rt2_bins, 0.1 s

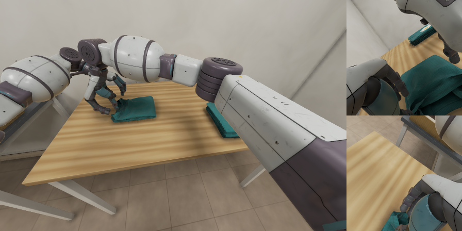R 757 212 884, 0 -35 -93, 0 93 -35, 30, tips 21 33 153, 30 83 155, 6 84 155. L 911 206 879, 0 -23 -97, 0 97 -23, 30, tips 21 -33 153, 30 -83 155, 6 -83 154. Base. Head -10 42. Camera 257 -14 1246, 73 -13 -67, -17 -98 0

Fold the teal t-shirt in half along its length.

0 128 126 132 137 128 128 191 128 128 128 128 128 128 128 128 128 128 127 132 136 128 128 191 128 128 128 128 128 128 128 128 128 128 128 128 128 128
